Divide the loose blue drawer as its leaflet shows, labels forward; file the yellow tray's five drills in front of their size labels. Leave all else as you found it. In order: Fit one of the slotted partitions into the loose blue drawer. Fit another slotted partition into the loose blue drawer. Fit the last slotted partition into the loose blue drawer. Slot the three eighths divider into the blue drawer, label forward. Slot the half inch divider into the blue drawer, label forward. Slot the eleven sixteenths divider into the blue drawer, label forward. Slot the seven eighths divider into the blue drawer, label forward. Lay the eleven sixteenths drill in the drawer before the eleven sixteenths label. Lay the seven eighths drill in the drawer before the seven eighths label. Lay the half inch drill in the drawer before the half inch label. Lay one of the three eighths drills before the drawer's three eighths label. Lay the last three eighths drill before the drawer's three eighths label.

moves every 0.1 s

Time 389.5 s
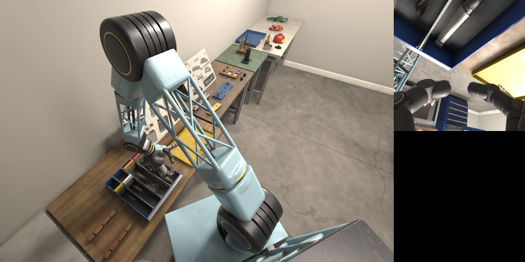C551 R471709355549587499489507599025t500475657i530623659m500523660r470625657e475541338

R543500534494488507500e538489520
R544500534494488507500
R544500535494489507500
R543501535494489507500e534494514
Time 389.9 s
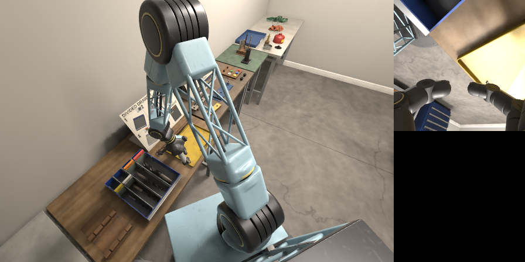C551 R487709368541591499472514595025t500475657i530623659m500523660r470625657e492537347

R544501535494488507500e525495508
R543500534494488507500e523496508
R542500534495488507500e525498511
R542501533495489507500e527501514
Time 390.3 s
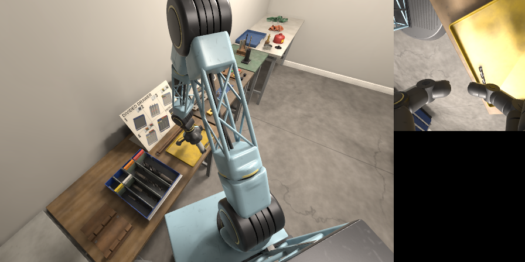C551 R508710385530595496452519586025t500475657i530623659m500523660r470625657e504536352

R541501532494489506500e530503515
R540502533494488506500e532506517
R539506532494487507500e533509520
R536511529494487508500e532513522
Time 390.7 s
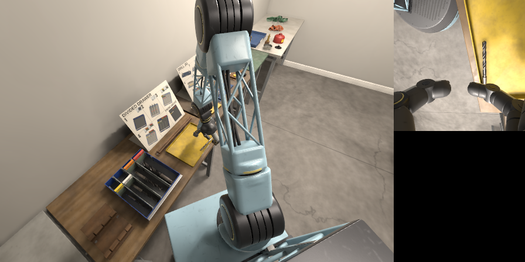C551 R524710398523597492438521575025t500475657i530623659m500523660r470625657e519538360

R526520520494489507500e529520525
R515525512496491505500
R506517505498495503500
hold
